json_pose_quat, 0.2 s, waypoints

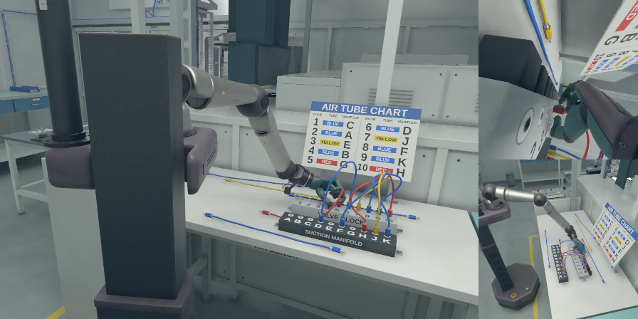R 496 -504 49, -61 -58 -54, 64 -76 10, 15, tips 14 26 106, 17 68 108, 7 44 67, -10 41 59, -22 40 53. Base. Camera -658 -225 554, 95 8 -29, 9 -100 2
{"arm": {"position": [0.496, -0.504, 0.049], "rotation": [0.204, 0.831, 0.277, -0.437], "gripper": 0.015, "thumb": [0.014, 0.026, 0.106], "index": [0.017, 0.068, 0.108], "middle": [0.007, 0.044, 0.067], "ring": [-0.010, 0.041, 0.059], "little": [-0.022, 0.040, 0.053]}, "base": [0.000, 0.000, 0.000]}

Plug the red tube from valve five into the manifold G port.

{"arm": {"position": [0.505, -0.493, 0.058], "rotation": [0.202, 0.833, 0.278, -0.434], "gripper": 0.016, "thumb": [0.017, 0.026, 0.106], "index": [0.017, 0.069, 0.108], "middle": [0.006, 0.044, 0.072], "ring": [-0.010, 0.040, 0.063], "little": [-0.022, 0.040, 0.057]}}
